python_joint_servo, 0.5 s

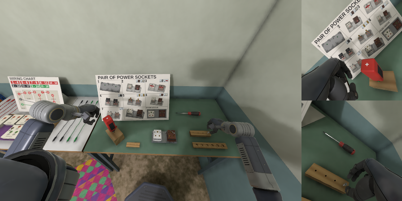R joints 71 37 -71 91 34 -65 2, 523 -328 73, 0 0 -100, 100 5 0, 18, tips 15 30 124, 24 63 125, 6 64 125, -10 40 66, -22 39 60. L joints 101 57 -75 121 61 -81 9, 385 371 222, 0 0 -100, -100 0 0, 4, tips 17 -33 107, 18 -61 108, 6 -43 74, -10 -40 66, -21 -39 60. Torso joints 627. Base. Camera 116 10 692, 70 12 -70, 17 -99 0
right.servo_j([1.240, 0.641, -1.244, 1.594, 0.599, -1.137, 0.030])
right.gripper.move(0.018)
right.move_thumb(0.015, 0.030, 0.124)
right.move_index(0.024, 0.063, 0.125)
right.move_middle(0.006, 0.064, 0.125)
right.move_ring(-0.010, 0.040, 0.066)
right.move_little(-0.022, 0.039, 0.060)
left.servo_j([1.767, 1.000, -1.307, 2.119, 1.064, -1.415, 0.155])
left.gripper.move(0.004)
left.move_thumb(0.017, -0.033, 0.107)
left.move_index(0.018, -0.061, 0.108)
left.move_middle(0.006, -0.043, 0.074)
left.move_ring(-0.010, -0.040, 0.066)
left.move_little(-0.021, -0.039, 0.060)
torso.move(0.627)
base.move(0.000, 0.000, 0.000)

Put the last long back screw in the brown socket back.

right.servo_j([1.248, 0.617, -1.254, 1.570, 0.582, -1.104, 0.013])
right.move_index(0.024, 0.064, 0.125)
right.move_little(-0.021, 0.039, 0.060)
left.move_middle(0.006, -0.044, 0.074)
left.move_little(-0.021, -0.039, 0.059)
